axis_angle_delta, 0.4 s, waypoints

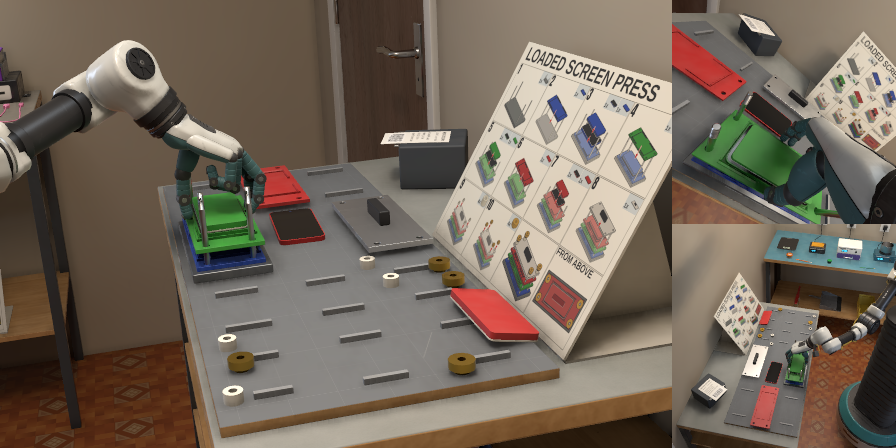R 608 -291 937, 1 1 -100, 65 -76 -1, 72, tips 15 3 125, 24 90 125, 6 91 125, -10 40 62, -21 39 56. Base. Camera -450 -1029 1327, 84 44 -32, 45 -89 -7

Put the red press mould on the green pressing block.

position: 0.0 -0.1 8.6; gripper: 7.2; thumb: 0.0 0.0 0.0; index: 0.0 0.0 0.0; middle: 0.0 -0.1 0.0; ring: 0.0 -0.1 0.3; little: 0.0 0.0 0.4
base: 0.0 0.0 0.0
